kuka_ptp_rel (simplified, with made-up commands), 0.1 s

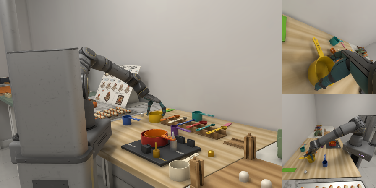R joints -14 65 -49 80 7 43 81, 518 -255 41, 0 -1 -100, -12 -99 1, 75, tips 12 -6 105, 18 82 106, 3 81 105. Torso joints 594. Base. Camera -988 -429 444, 97 16 -19, 15 -99 -6

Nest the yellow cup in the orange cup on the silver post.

PTP_REL {A1 -0.15, A2 -0.65, A3 -0.23, A4 0.16, A5 -0.17, A6 0.39, A7 -0.26}
GRIP(58.4)
